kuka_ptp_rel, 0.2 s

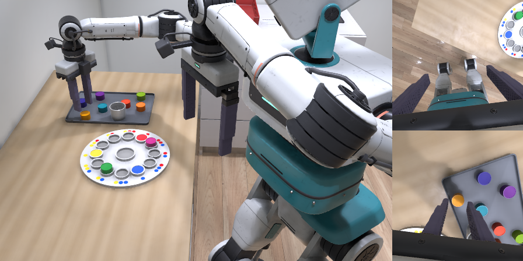R joints 50 78 -43 70 -100 95 -132, 409 -622 64, 0 0 -100, -86 -50 0, 42. L joints 121 8 -80 98 -57 99 -85, 304 -30 302, 0 0 -100, 0 -100 0, 128. Torso joints 315. Base. Camera 660 530 790, -41 -69 -59, -87 50 2

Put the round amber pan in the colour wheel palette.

R: PTP_REL {A1 -2.10, A2 -0.44, A3 -0.67, A4 -0.73, A5 0.35, A6 -2.85, A7 -0.27}
